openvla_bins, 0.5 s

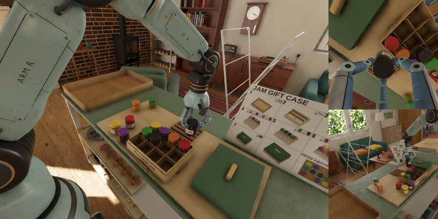R 115 55 600, -3 83 55, -88 -28 38, 40, tips 0 -28 145, 25 14 146, -24 13 145. Base. Camera 533, 4 -84 -55

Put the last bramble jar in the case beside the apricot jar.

48 144 103 128 128 128 45 128 128 128 128 128 128 128 129 128 128 128 128
